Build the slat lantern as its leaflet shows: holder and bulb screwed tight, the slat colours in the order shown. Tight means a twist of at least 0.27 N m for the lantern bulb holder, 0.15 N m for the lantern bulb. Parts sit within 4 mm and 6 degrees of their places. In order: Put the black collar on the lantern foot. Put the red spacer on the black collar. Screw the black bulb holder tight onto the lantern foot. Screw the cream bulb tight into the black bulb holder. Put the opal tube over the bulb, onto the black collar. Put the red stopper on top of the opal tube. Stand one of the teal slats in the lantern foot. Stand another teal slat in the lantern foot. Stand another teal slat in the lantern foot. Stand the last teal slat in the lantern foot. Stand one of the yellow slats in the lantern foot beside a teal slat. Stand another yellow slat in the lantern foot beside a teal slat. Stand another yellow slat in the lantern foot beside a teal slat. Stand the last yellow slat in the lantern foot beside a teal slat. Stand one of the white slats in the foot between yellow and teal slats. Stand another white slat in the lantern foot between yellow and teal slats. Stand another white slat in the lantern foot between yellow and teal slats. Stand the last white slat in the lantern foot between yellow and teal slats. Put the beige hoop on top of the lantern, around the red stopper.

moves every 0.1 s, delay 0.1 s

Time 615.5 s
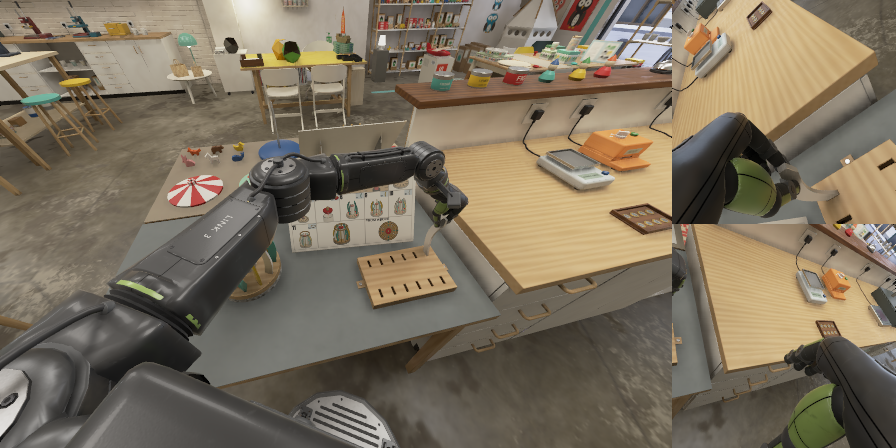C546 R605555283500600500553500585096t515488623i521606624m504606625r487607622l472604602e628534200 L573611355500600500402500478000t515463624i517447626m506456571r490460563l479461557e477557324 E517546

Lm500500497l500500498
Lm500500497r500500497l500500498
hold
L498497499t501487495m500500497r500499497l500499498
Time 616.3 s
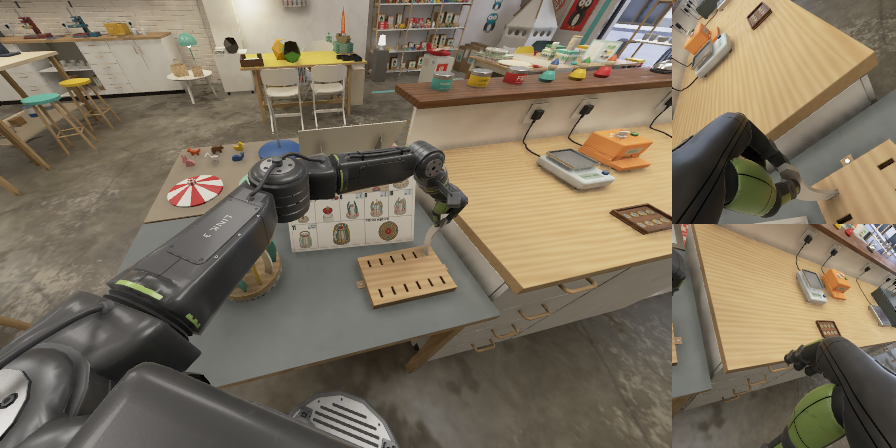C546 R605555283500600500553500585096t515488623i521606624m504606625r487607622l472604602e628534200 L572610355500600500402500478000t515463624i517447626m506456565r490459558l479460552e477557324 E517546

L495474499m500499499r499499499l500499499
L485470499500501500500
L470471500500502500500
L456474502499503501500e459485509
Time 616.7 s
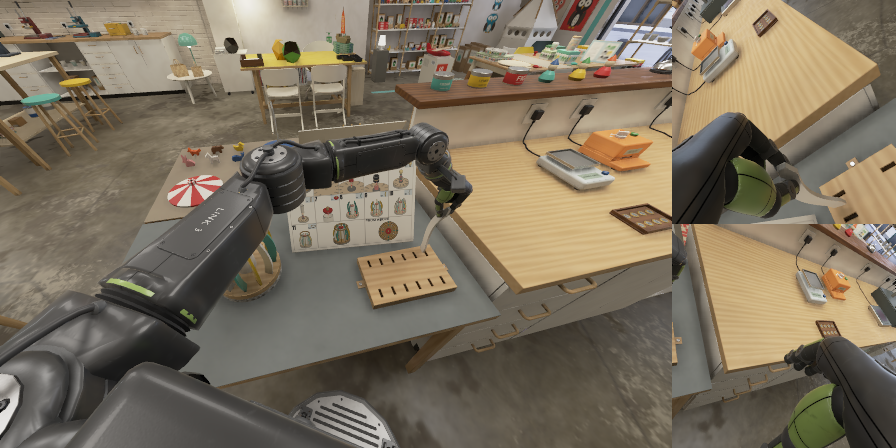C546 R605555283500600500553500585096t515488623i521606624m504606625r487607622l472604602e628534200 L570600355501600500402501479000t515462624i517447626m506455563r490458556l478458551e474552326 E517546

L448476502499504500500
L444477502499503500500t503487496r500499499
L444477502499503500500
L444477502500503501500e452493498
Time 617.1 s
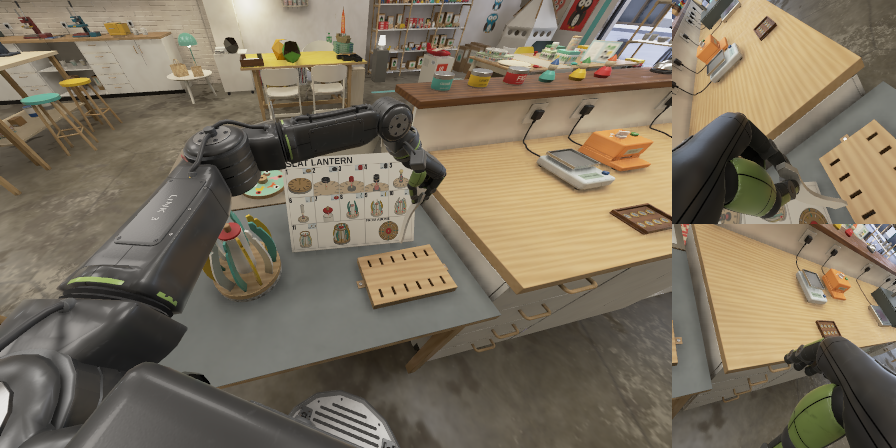C546 R605555283500600500553500585096t515488623i521606624m504606625r487607622l472604602e628534200 L549590356501600500401501483000t515462624i517447626m506455563r490458556l478458551e453547329 E517546

L444477503500503501500e454493495
L444477504499503500500e457494493
L444478504499503500500e460495491
L443479504499503501500
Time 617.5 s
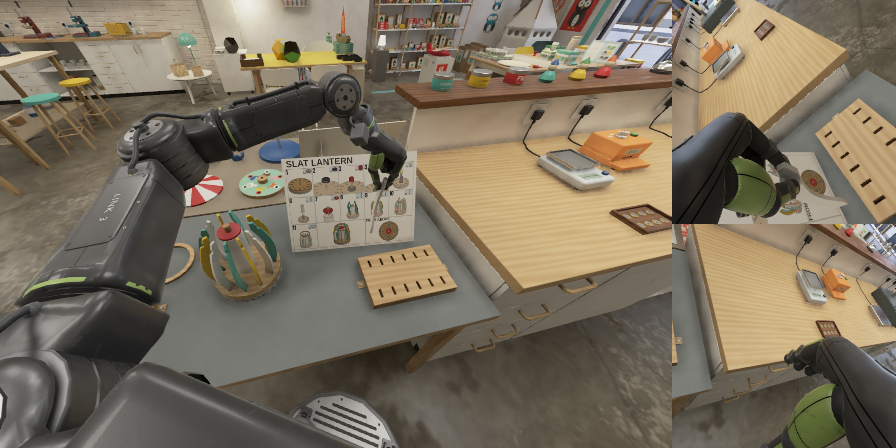C546 R606555283500600500553500585096t515488623i521606624m504606625r487607622l472604602e628535200 L523579359501600501401501488000t515462624i517447626m506455563r490457556l478458550e428544326 E517546

L443479505499503501500
L443480506
L443482506500502500500
L442484507500503500500e471498485
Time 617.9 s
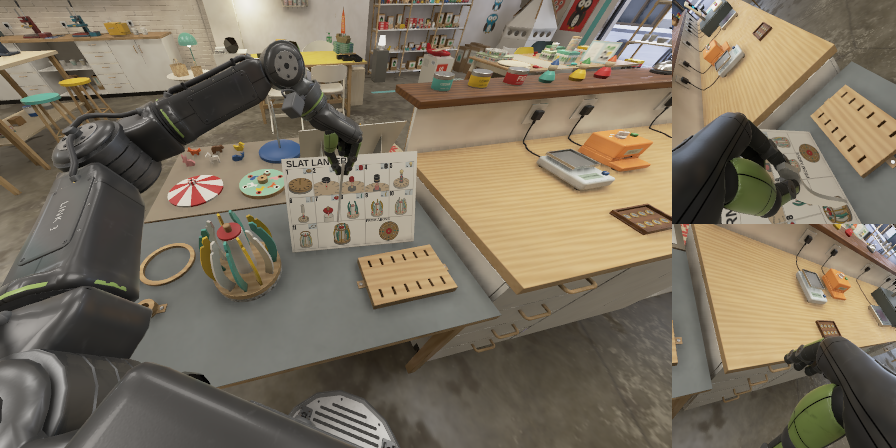C546 R606555283500600500553500585096t515488623i521606624m504606625r487607622l472604602e629534200 L502571361500600500400500491000t515462624i517447626m506455563r490457556l478458550e417544322 E517546

L442487508499504500500e475497485
L442492509499504501500
L443497510500504501500
L446503510500506500500t504487496
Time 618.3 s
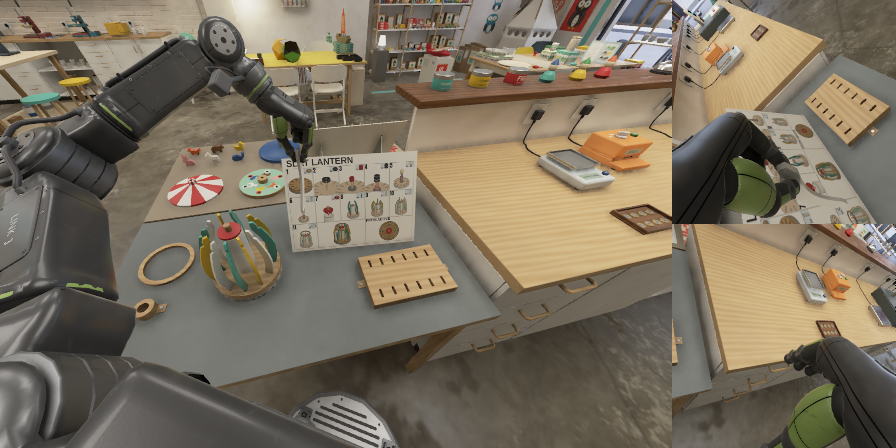C546 R606555283500600500553500585096t515488623i521606624m504606625r487607622l472604602e629534200 L477566365500600500400500496000t515462624i517447626m506455563r490457556l478458550e405543316 E517546

L450512511500507500500
L457521510500508501500
L463531509500510501500
L469539508500512501500e499510500
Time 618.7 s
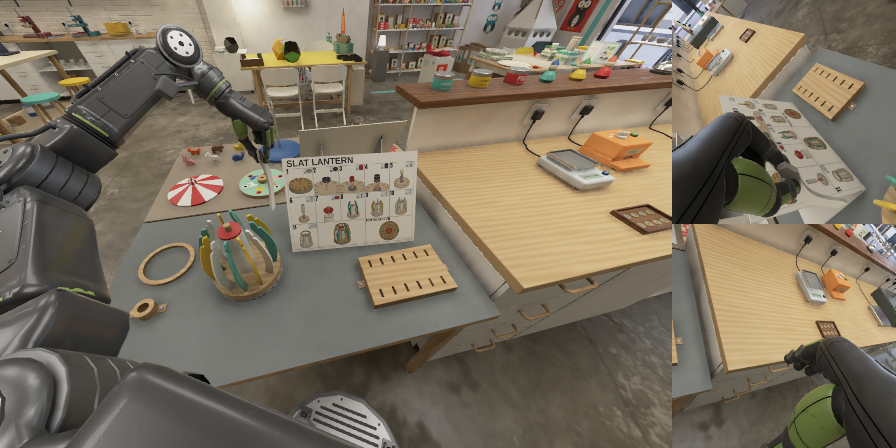C546 R606555283500600500553500585096t515488623i521606624m504606625r487607622l472604602e629534200 L456571370501600500400501506000t516463624i517447626m506455563r490457556l478458550e400547312 E517546

L476546506500514501500
L484543503501513501500
L491533501501510501500
L495519500500506501500
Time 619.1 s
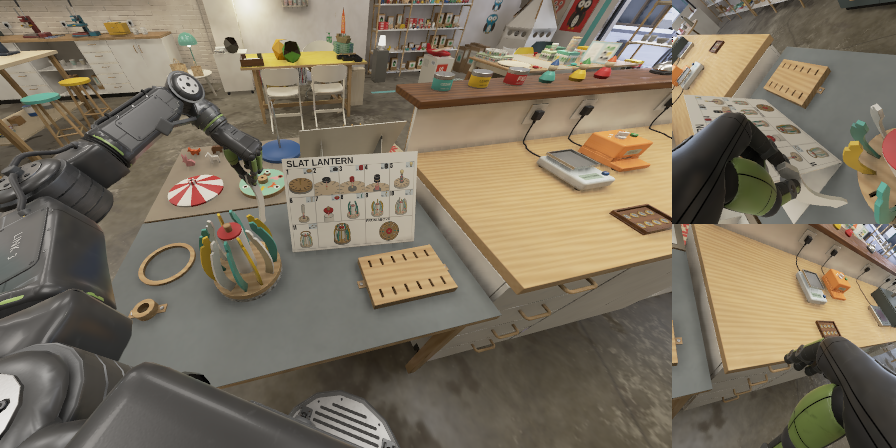C546 R606555283500600500553500585096t515488623i521606624m504606625r487607622l472604602e629534200 L445590373500600500403500525000t516463624i517447626m506455563r490457556l478458550e400553313 E517546

L498507499
hold
hold
hold
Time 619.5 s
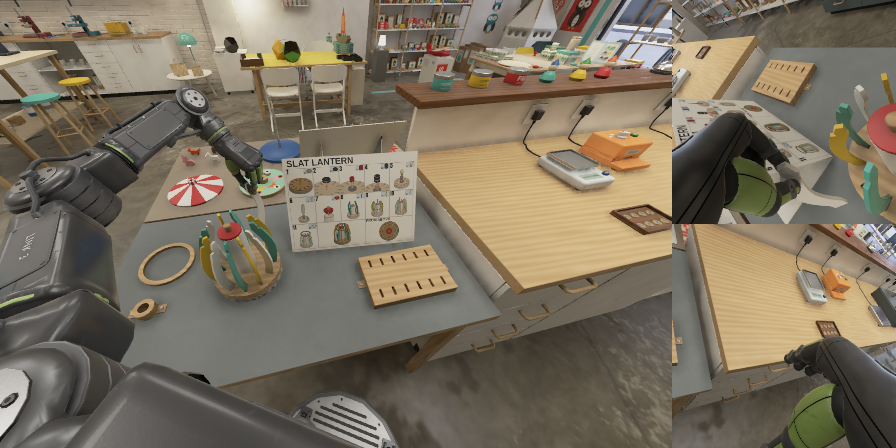C546 R606555283500600500553500585096t515488623i521606624m504606625r487607622l472604602e629534200 L444595373500600500405500530000t516463624i517447626m506455563r490457556l478458550e401555314 E517546

hold
hold
L502499500
hold
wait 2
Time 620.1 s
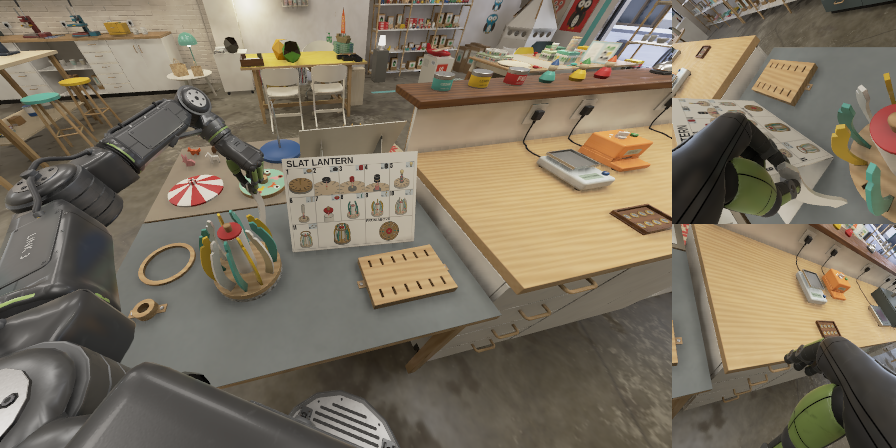C546 R606555283500600500553500585096t515488623i521606624m504606625r487607622l472604602e629534200 L444595373500600500405500530000t516463624i517447626m506455563r490457556l478458550e402555314 E517546

L498500494500499498500
L495502489500497496500
L493504481500496495500
L493506475500496495500
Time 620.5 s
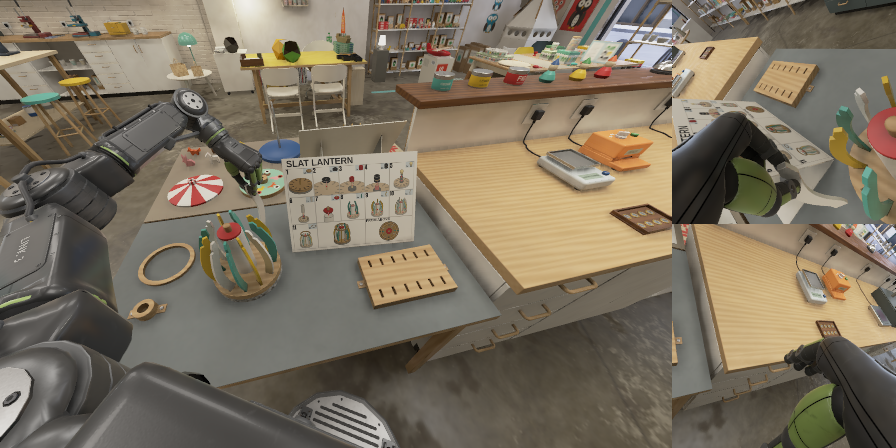C546 R606555283500600500553500585096t515488623i521606624m504606625r487607622l472604602e629534200 L443596370503600500404503527000t516463624i517447626m506455563r490457556l478458550e396556309 E517546

L495507473499497496500
L499507476
L501506483500499499500
L502504490
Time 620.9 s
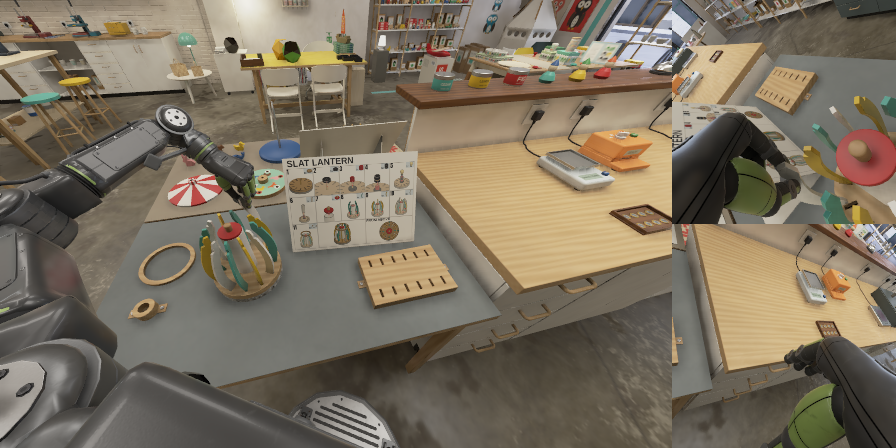C546 R606555283500600500553500585096t515488623i521606624m504606625r487607622l472604602e629534200 L442599361507600499403507524000t516463624i517447626m506455563r490457556l478458550e389558302 E517546

hold
hold
L500499499
hold
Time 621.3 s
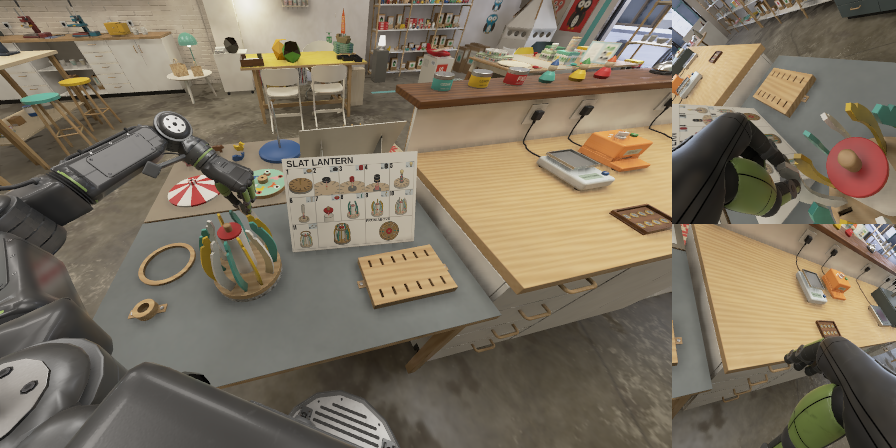C546 R606555283500600500553500585096t515488623i521606624m504606625r487607622l472604602e629534200 L442600359508600499403508523000t516463624i517447626m506455563r490457556l478458550e387558300 E517546

hold
L498499499500501500500
L497500500
L497501501500501500500
L496501501500502500500
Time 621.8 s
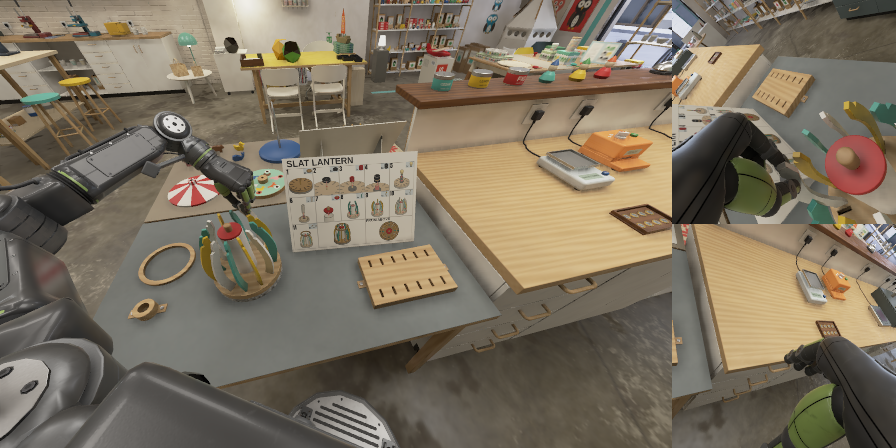C546 R606555283500600500553500585096t515488623i521606624m504606625r487607622l472604602e629534200 L442600359508600499403508524000t516463624i517447626m506455563r490457556l478458550e388558300 E517546

L496500501t504487495i501512495
L497500501501501500500
L498501500501501500500
L499501499
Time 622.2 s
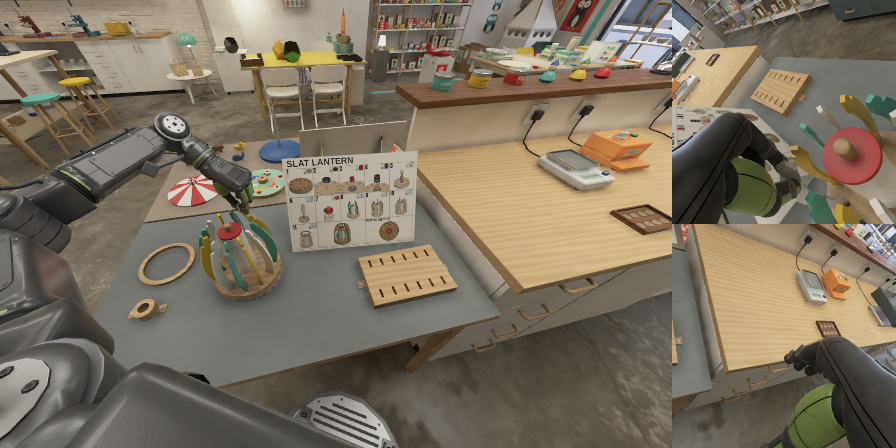C546 R606555283500600500553500585096t515488623i521606624m504606625r487607622l472604602e629534200 L440601360508600499404508526000t516462624i516447626m506455563r490457556l478458550e388558301 E517546

L500501499
L500502499
L500502499e500497501
L500502499
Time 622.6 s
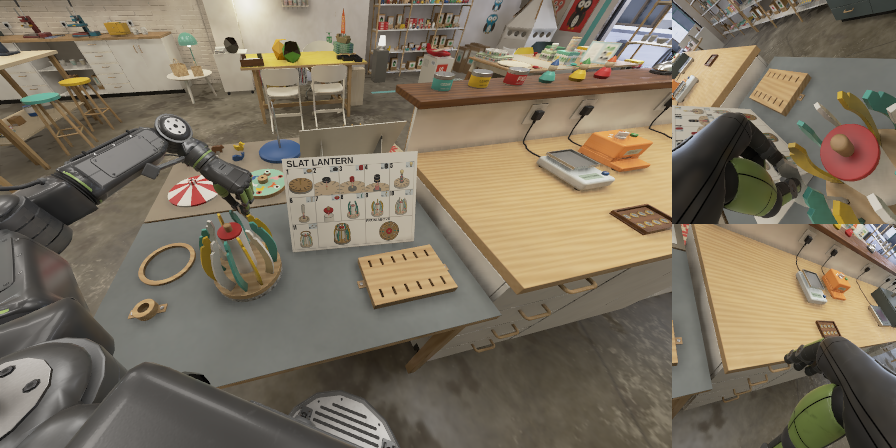C546 R606555283500600500553500585096t515488623i521606624m504606625r487607622l472604602e629534200 L440602360508600499404508527000t517462624i516446626m506455563r490457556l478458550e388559301 E517546

L500499499
hold
L499499499
Lt501488496
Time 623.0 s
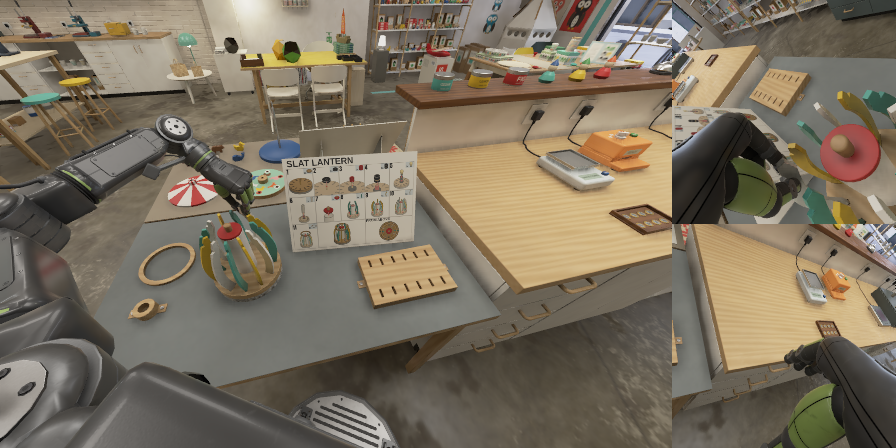C546 R606555283500600500553500585096t515488623i521606624m504606625r487607622l472604602e629534200 L440602360508600500404508527000t517462624i516446626m506455563r490457556l478458550e388558301 E517546

hold
hold
L501498499
L501496498
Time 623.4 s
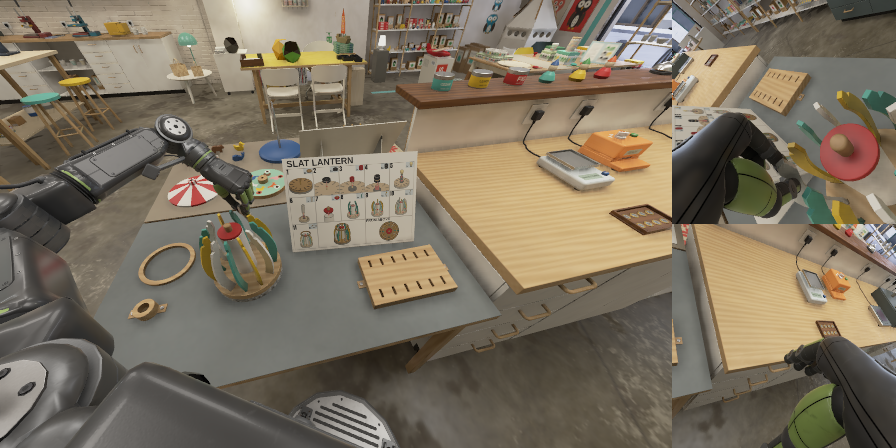C546 R606555283500600500553500585096t515488623i521606624m504606625r487607622l472604602e629534200 L440602360508600499404508527000t517462624i516446626m506455563r490457556l478458550e388558301 E517546

L503495497
L505494496
L505495496
L503496497
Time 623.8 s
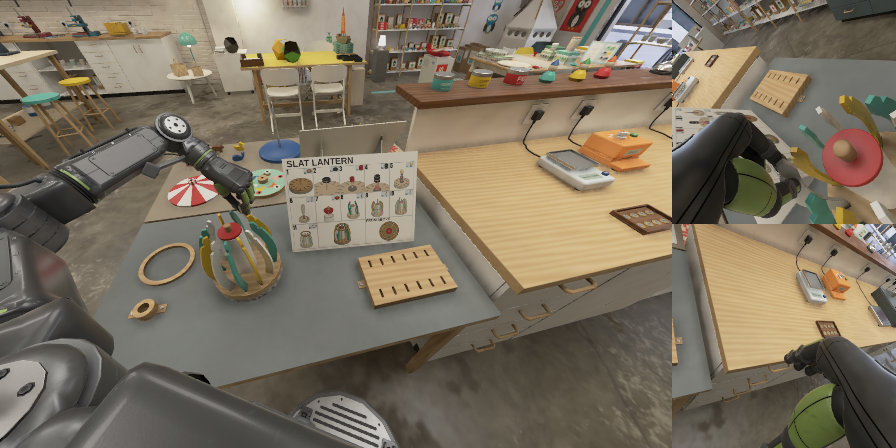C546 R606555283500600500553500585096t515488623i521606624m504606625r487607622l472604602e629534200 L441601359508600500404508527000t517462624i516446626m506455563r490457556l478458550e388558300 E517546

L502498498
hold
hold
hold
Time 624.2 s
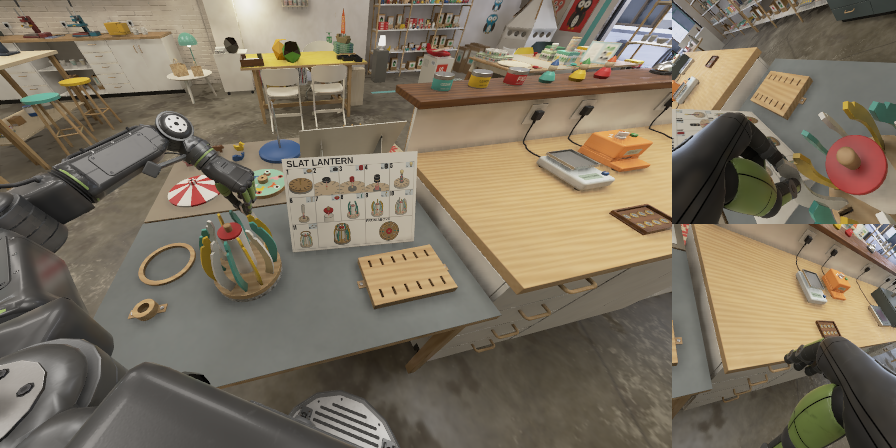C546 R606555283500600500553500585096t515488623i521606624m504606625r487607622l472604602e629534200 L442600359508600500404508527000t517462624i516446626m506455563r490457556l478458550e388557300 E517546

L499499499500501500500
L497499500500502500500
L497500501500503499500
L497501501500504499500
L497501501500504500500t500488496i502514495
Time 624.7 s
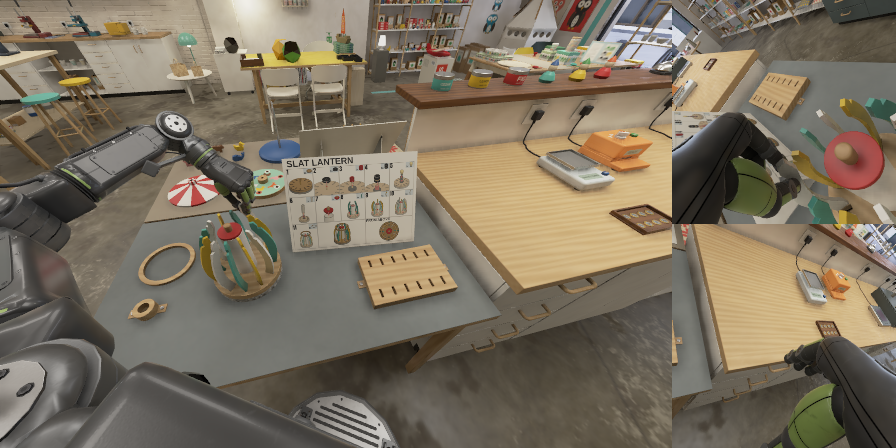C546 R606555283500600500553500585096t515488623i521606624m504606625r487607622l472604602e629534200 L441600359508600499405508529000t517462624i516446626m506455563r490457556l478458550e388558301 E517546

L497500501499504500500
L497500501500503500500
L498501500500502500500
L499501499
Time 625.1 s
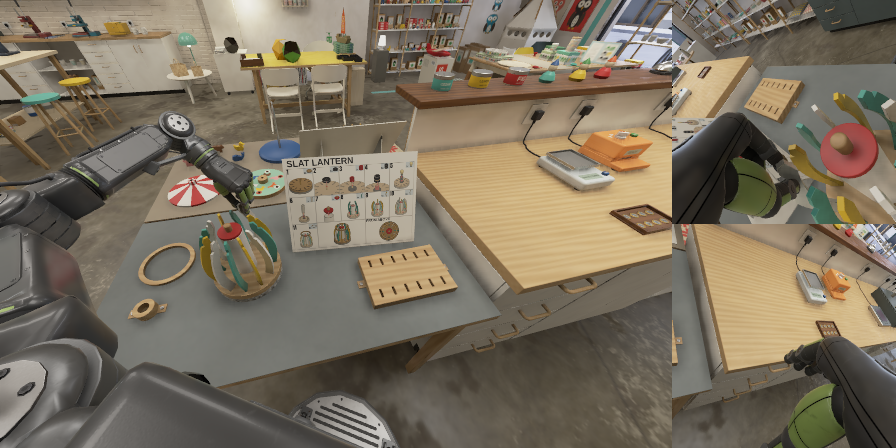C546 R606555283500600500553500585096t515488623i521606624m504606625r487607622l472604602e629534200 L440601360509600498407509535000t516462624i516447626m506455563r490457556l478458550e390558303 E517546

L500501498500500500500
L500502498
L500502499
L500499499
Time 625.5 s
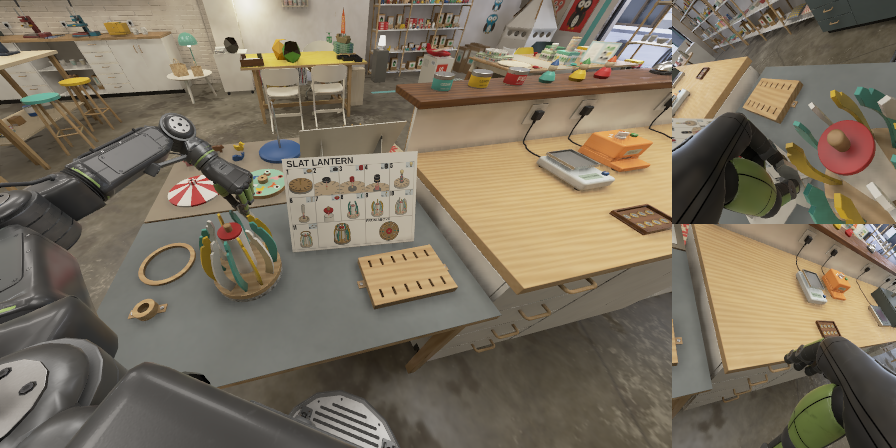C546 R606555283500600500553500585096t515488623i521606624m504606625r487607622l472604602e629534200 L440602360509600498407509535000t515462624i516447626m506455563r490457556l478458550e390558303 E517546

hold
hold
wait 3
L501498499
L501496498
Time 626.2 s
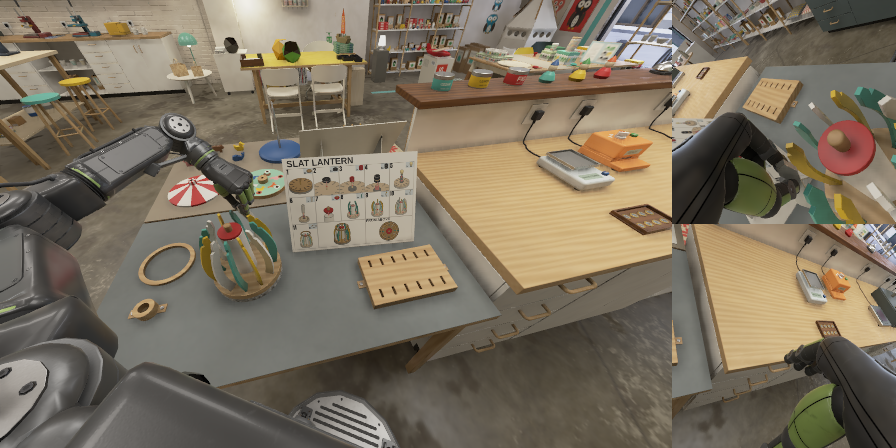C546 R606555283500600500553500585096t515488623i521606624m504606625r487607622l472604602e629534200 L440602360509600498407509535000t515462624i516447626m506455563r490457556l478458550e390558303 E517546

L503495497
L505494496
L505494496
L503496497
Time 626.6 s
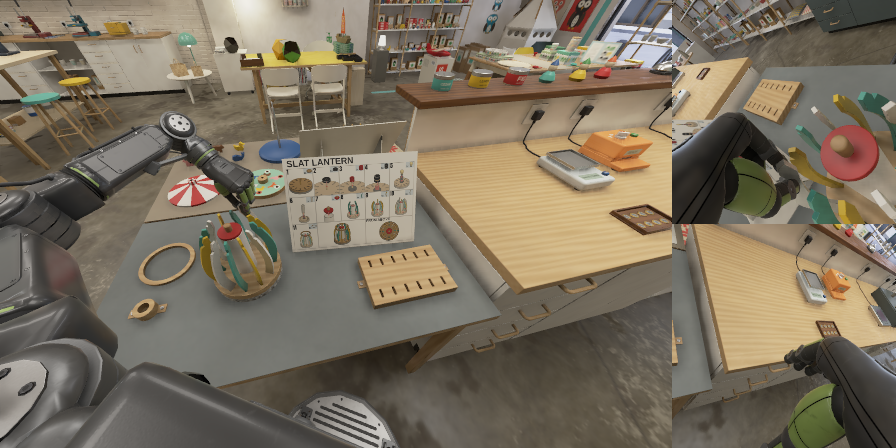C546 R606555283500600500553500585096t515488623i521606624m504606625r487607622l472604602e629534200 L441601359509600498407509535000t515462624i516447626m506455563r490457556l478458550e390558303 E517546

L502498498
hold
hold
hold
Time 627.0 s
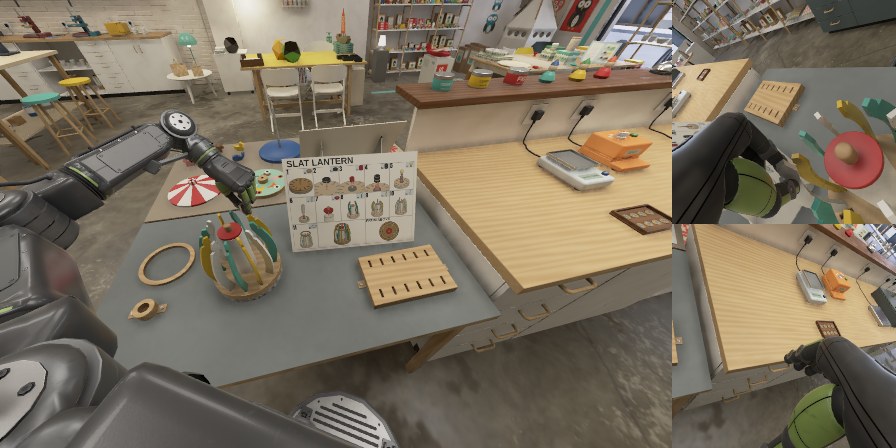C546 R606555283500600500553500585096t515488623i521606624m504606625r487607622l472604602e629534200 L442600359509600498407509535000t515462624i516447626m506455563r490457556l478458550e390558303 E517546

L499499499500499500500
L498500500500498499500
L497500501500497499500
L497500501500497499500
L497500500499497499500
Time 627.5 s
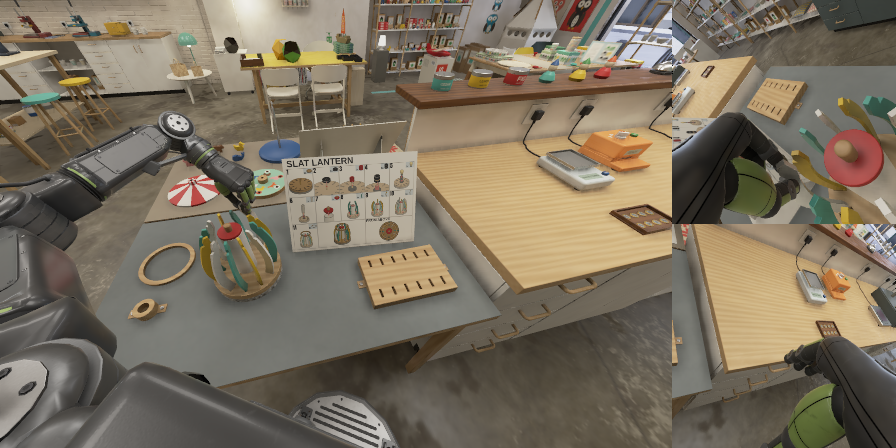C546 R606555283500600500553500585096t515488623i521606624m504606625r487607622l472604602e629534200 L442600359510599498406510532000t515462624i516447626m506455563r490457556l478458550e389558302 E517546

L497500500499497499500
L497500501500497500500
L497500501500497500500
L498501500
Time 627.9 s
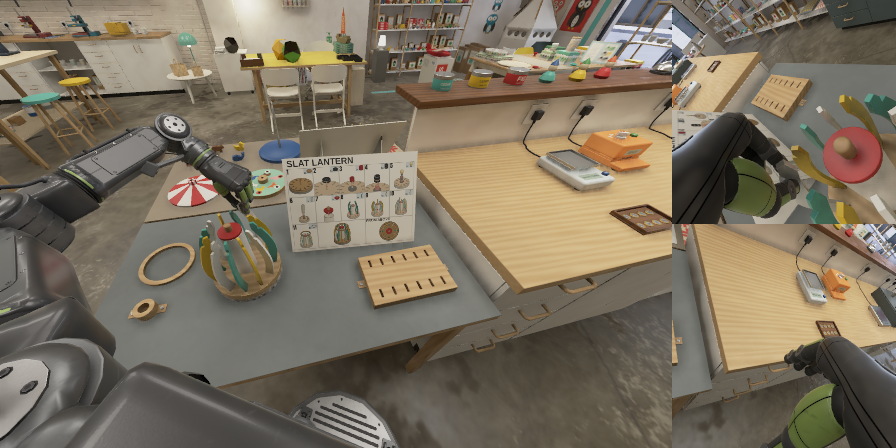C546 R606555283500600500553500585096t515488623i521606624m504606625r487607622l472604602e629534200 L440601360511599498405511528000t515462624i516447626m506455563r490457556l478458550e389558302 E517546

L499501499500499500500
L500502499
L500502499
L500502499
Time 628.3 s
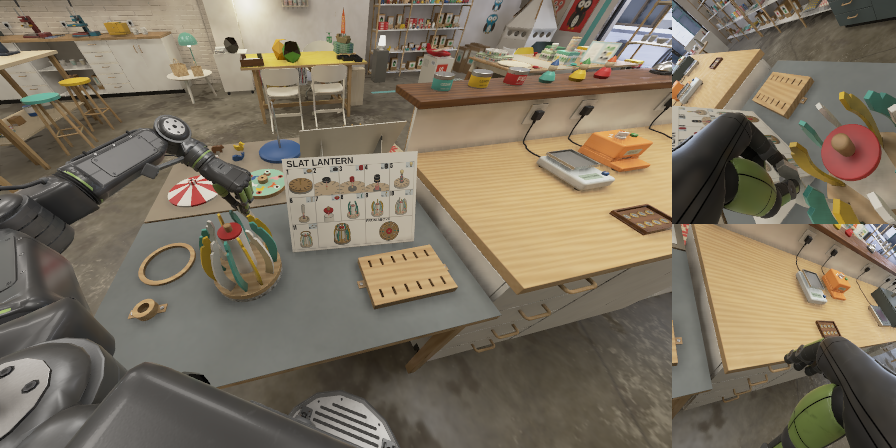C546 R606555283500600500553500585096t515488623i521606624m504606625r487607622l472604602e629534200 L440602360511599497404511526000t515462624i516447626m506455563r490457556l478458550e389559301 E517546

L500501499
L500502499
L500503499
L500503499
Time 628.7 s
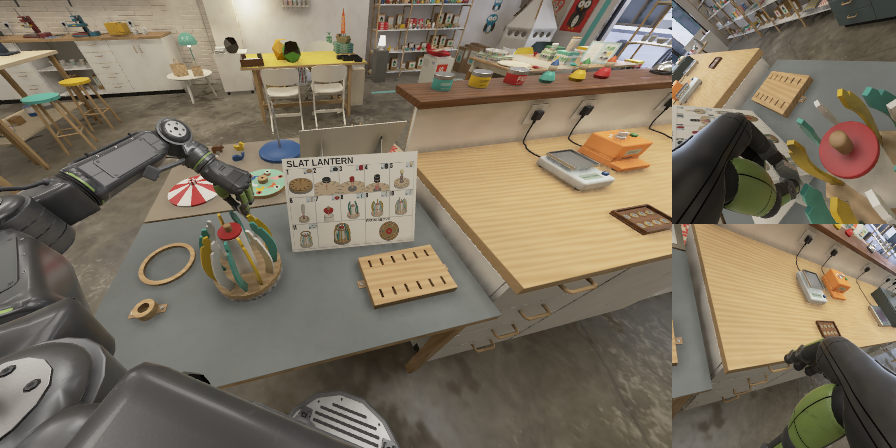C546 R606555283500600500553500585096t515488623i521606624m504606625r487607622l472604602e629534200 L440604360511599497404511526000t515462624i516447626m506455563r490457556l478458550e389559301 E517546

L500504499
L500504498
L500504498
L500503499
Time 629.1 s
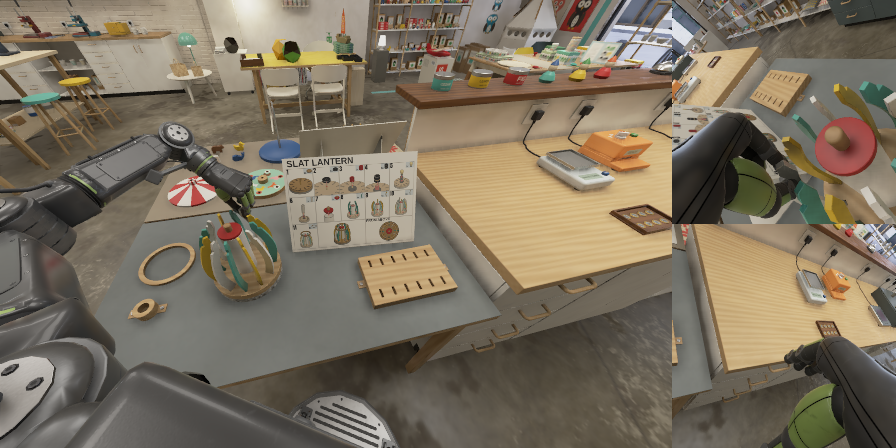C546 R606555283500600500553500585096t515488623i521606624m504606625r487607622l472604602e629534200 L440606360511599497404511526000t515462624i516447626m506455563r490457556l478458550e389560301 E517546

L500503499
L500504499
L500504499
L500499499
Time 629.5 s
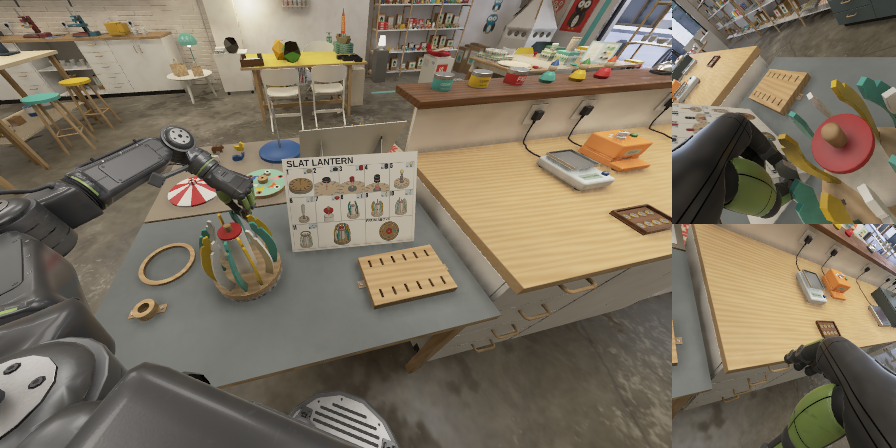C546 R606555283500600500553500585096t515488623i521606624m504606625r487607622l472604602e629534200 L440607360511599497404511526000t515462624i516447626m506455563r490457556l478458550e389560301 E517546

hold
hold
L500499499
hold
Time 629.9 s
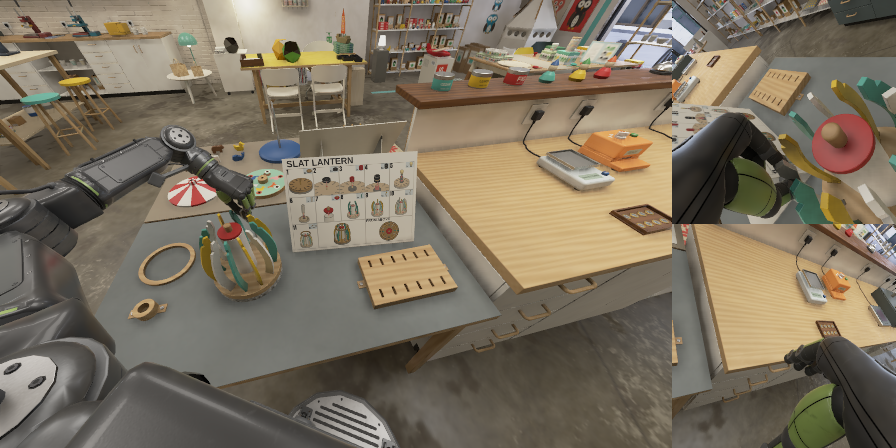C546 R606555283500600500553500585096t515488623i521606624m504606625r487607622l472604602e629534200 L440607360511599497404511526000t515462624i516447626m506455563r490457556l478458550e389560301 E517546

hold
Lt501491497i502511496
L500499499500499500500t501497499i501504499
Lt500501500i500499500
L500498499500500500500t500503500i499497500
L500491499t500505500i499495500
L500480499t500507500i499491499m500502503r500501504l500502504
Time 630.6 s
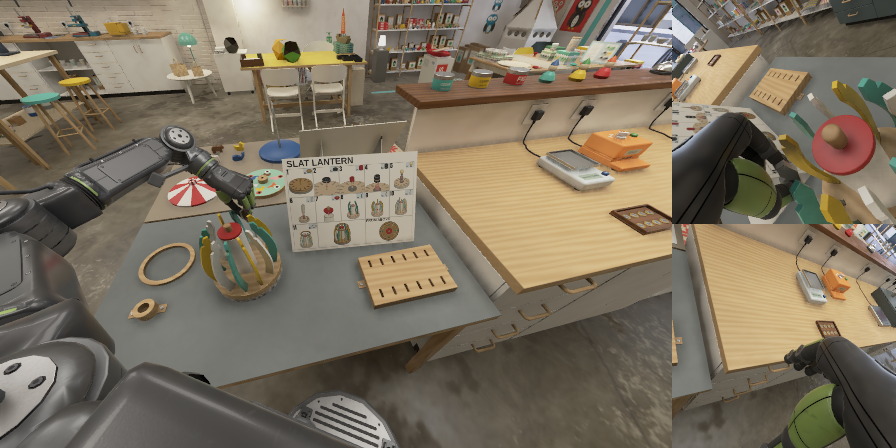C546 R606555283500600500553500585096t515488623i521606624m504606625r487607622l472604602e629534200 L440607360511599497404511526000t515464624i516445626m506455563r490457556l478458550e389560301 E517546

L500467499t500504500i499493499m500503505r500501503l500501503
L500460498t500501500i500496499m500500506r500502507l501502506
L500465498m500500504r500501504l501501503
L500475499i500501500
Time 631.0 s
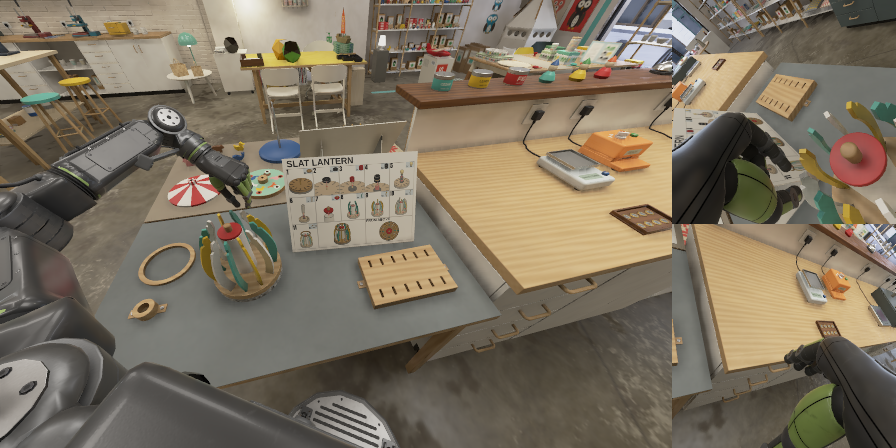C546 R606555283500600500553500585096t515488623i521606624m504606625r487607622l472604602e629534200 L440595360511599497404511526007t515470624i515438625m506458568r490459560l478460554e389557301 E517546

L500487499t500499500m500500502r500500502l500500502
L500495499m500500502r500500502
Lm500500502r500500502
L500499499500500499500m500500502r500500502l501500502
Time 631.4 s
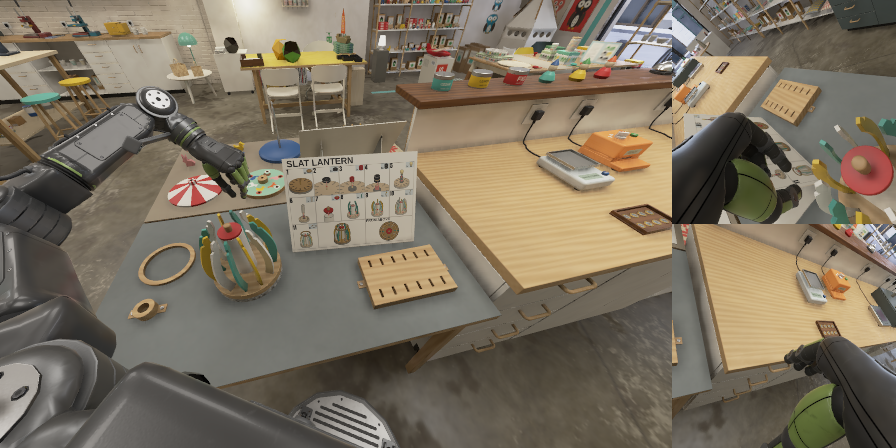C546 R606555283500600500553500585096t515488623i521606624m504606625r487607622l472604602e629534200 L440588360511599497404511526006t515468624i516438625m506457571r490459564l478461558e389556302 E517546

Lm500500502
Lm500500502
Li500500501
Lt500505501i500493502m499500505
Lt499518503i499479503m499495523
Lt500532501i505469501m498473543
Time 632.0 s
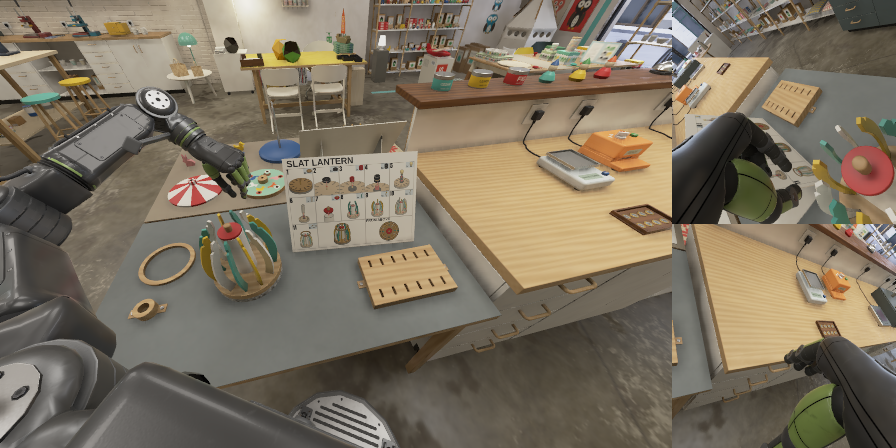C546 R606555283500600500553500585096t515488623i521606624m504606625r487607622l472604602e629534200 L440588360511599497404512526007t515469624i516437626m506457574r490459565l479461559e389556302 E517546

Lt501534499i507471499m499448546
Lt501528496i507476496m499443528
Li505486497m502464508
Lm502482500
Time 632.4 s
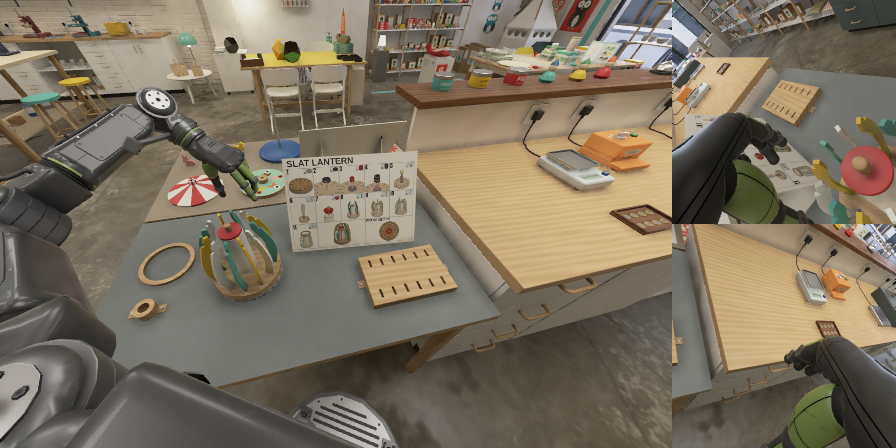C546 R606555283500600500553500585096t515488623i521606624m504606625r487607622l472604602e629534200 L440588360511599497404512526084t515505625i521402626m504412626r490459565l479461559e389556302 E517546

hold
Lm501496500
hold
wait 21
L492498505500493501500t500487502i500508501m500508500
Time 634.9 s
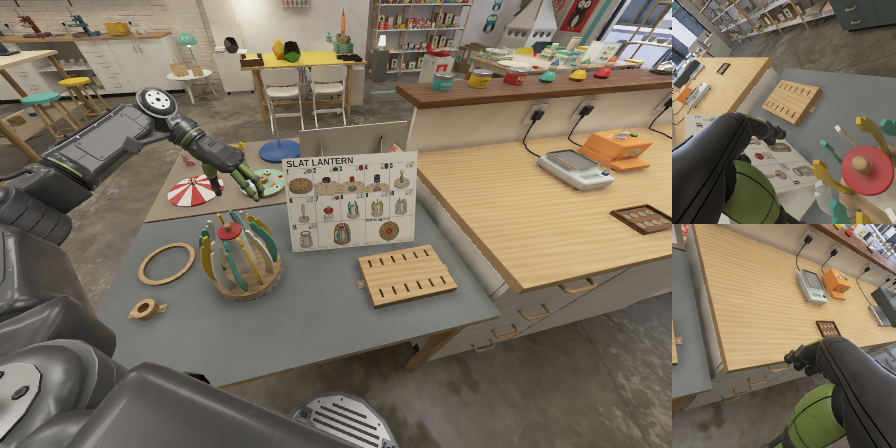C546 R606555283500600500553500585096t515488623i521606624m504606625r487607622l472604602e629534200 L440588360511599497404512526096t515512623i524396625m506394625r490459565l479461559e389556302 E517546

L483498511500483501500t500483502i500512501m500512500
L469502517500471501500i500510500m500512500
L458509521500462502500t499490500m500512500
L453517520500460502500t499490500i500506499m500512500
